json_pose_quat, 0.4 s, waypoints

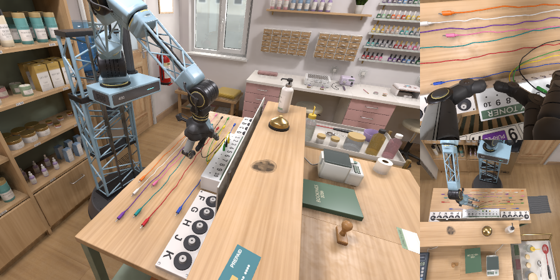R 704 -113 148, -19 9 -98, -4 99 10, 14, tips 0 -19 158, 30 125 157, 0 17 160, -30 125 157. Camera 1168 -727 682, -46 72 -52, 83 56 4
{"arm": {"position": [0.704, -0.113, 0.148], "rotation": [0.093, 0.024, -0.994, -0.048], "gripper": 0.014, "thumb": [0.000, -0.019, 0.158], "index": [0.030, 0.125, 0.157], "middle": [0.000, 0.017, 0.160], "ring": [-0.030, 0.125, 0.157]}}

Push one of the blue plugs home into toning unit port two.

{"arm": {"position": [0.733, -0.176, 0.139], "rotation": [0.043, -0.243, -0.966, -0.073], "gripper": 0.013, "thumb": [0.000, -0.019, 0.159], "index": [0.030, 0.126, 0.157]}}
